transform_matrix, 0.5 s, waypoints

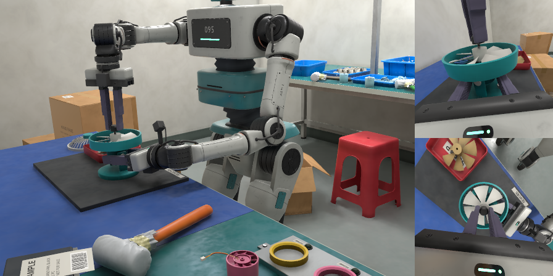R 540 25 160, 0 -1 -100, -55 83 -1, 24. L 542 16 63, 24 -96 -16, -97 -24 0, 59. Base. Camera 1099 1180 463, -59 -76 -27, -78 62 -5
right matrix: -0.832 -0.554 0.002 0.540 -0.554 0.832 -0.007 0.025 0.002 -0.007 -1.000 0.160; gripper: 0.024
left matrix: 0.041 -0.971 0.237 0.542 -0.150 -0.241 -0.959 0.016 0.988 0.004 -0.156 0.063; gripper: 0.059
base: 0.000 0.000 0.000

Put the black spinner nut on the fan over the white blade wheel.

right matrix: -0.996 -0.084 0.000 0.540 -0.084 0.996 -0.007 0.025 0.000 -0.007 -1.000 0.152; gripper: 0.000
left matrix: 0.048 -0.970 0.238 0.543 -0.162 -0.242 -0.957 0.017 0.986 0.007 -0.169 0.062; gripper: 0.049
